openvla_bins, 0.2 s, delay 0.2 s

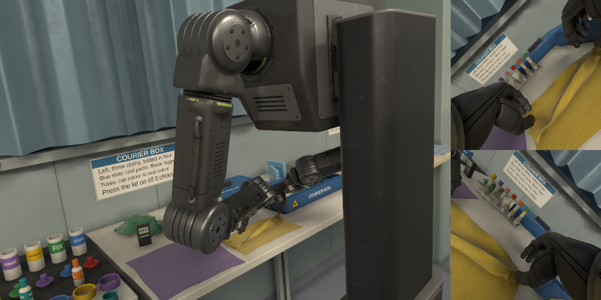R 169 199 1129, -5 94 35, -67 -29 68, 24, tips 13 22 104, 18 58 106, 4 58 105, -11 58 102, -24 60 92. L 38 242 1000, -2 93 37, 55 32 -77, 9, tips 13 -31 102, 18 -52 104, 3 -54 104, -10 -55 102, -23 -57 92. Base. Camera 473, -10 -98 -19

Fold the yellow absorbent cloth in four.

125 128 130 119 129 120 75 128 128 128 128 128 128 128 128 128 128 128 128 128 128 128 125 129 131 118 128 121 24 128 125 127 128 129 128 128 129 128 128 128 128 128 128 128 128 128 128
